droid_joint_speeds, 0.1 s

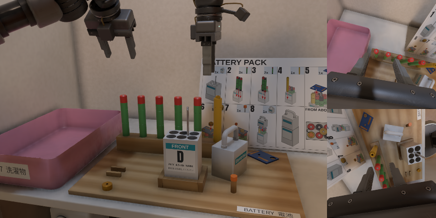R joints 98 33 -125 86 -60 9 66, 569 -326 1066, 0 0 -100, -97 24 0, 40. L joints 41 -9 -54 88 -2 -95 48, 585 -91 1114, 60 -5 -80, -16 -99 -5, 60. Torso joints 948. Camera -197 -267 1178, 96 8 -27, 7 -100 -4

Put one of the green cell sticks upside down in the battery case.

[-0.14, -0.27, 0.07, -0.46, -0.12, 0.18, -1.49, 0.64, 0.09, 0.05, -0.67, 0.38, 0.11, 0.29, 0.39, 0.46, -0.038]
